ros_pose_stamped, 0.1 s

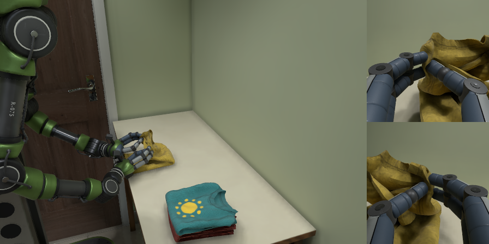R 405 -62 83, 92 23 32, 16 -96 23, 1, tips 0 -8 143, 12 9 146, -12 10 146. L 404 56 83, 91 -22 34, -15 -96 -22, 0, tips 0 7 143, 12 -9 146, -12 -8 145. Base. Camera 159 -1063 649, 34 85 -40, 92 -38 -2
right_pose: {position: {x: 0.4049, y: -0.0617, z: 0.0833}, orientation: {x: -0.564, y: -0.140, z: -0.814, w: 0.001}}
right_gripper: {position: 0.0005}
right_thumb: {thumb_x: 0.0000, thumb_y: -0.0079, thumb_z: 0.1432}
right_index: {index_x: 0.0115, index_y: 0.0093, index_z: 0.1456}
right_middle: {middle_x: -0.0115, middle_y: 0.0101, middle_z: 0.1458}
left_pose: {position: {x: 0.4043, y: 0.0556, z: 0.0831}, orientation: {x: -0.559, y: 0.137, z: -0.817, w: 0.000}}
left_gripper: {position: 0.0000}
left_thumb: {thumb_x: 0.0000, thumb_y: 0.0067, thumb_z: 0.1427}
left_index: {index_x: 0.0115, index_y: -0.0086, index_z: 0.1456}
left_middle: {middle_x: -0.0115, middle_y: -0.0076, middle_z: 0.1453}
base: {forward: 0.0000, left: 0.0000, turn_left: 0.000}

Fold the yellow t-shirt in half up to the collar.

right_pose: {position: {x: 0.4039, y: -0.0623, z: 0.0866}, orientation: {x: -0.536, y: -0.145, z: -0.832, w: 0.000}}
right_gripper: {position: 0.0000}
right_thumb: {thumb_x: 0.0000, thumb_y: -0.0017, thumb_z: 0.1407}
right_index: {index_x: 0.0115, index_y: 0.0033, index_z: 0.1433}
right_middle: {middle_x: -0.0115, middle_y: 0.0035, middle_z: 0.1436}
left_pose: {position: {x: 0.4034, y: 0.0557, z: 0.0869}, orientation: {x: -0.533, y: 0.142, z: -0.834, w: 0.003}}
left_thumb: {thumb_x: 0.0000, thumb_y: 0.0012, thumb_z: 0.1403}
left_index: {index_x: 0.0115, index_y: -0.0029, index_z: 0.1432}
left_middle: {middle_x: -0.0115, middle_y: -0.0015, middle_z: 0.1429}
base: {forward: 0.0000, left: 0.0001, turn_left: 0.000}
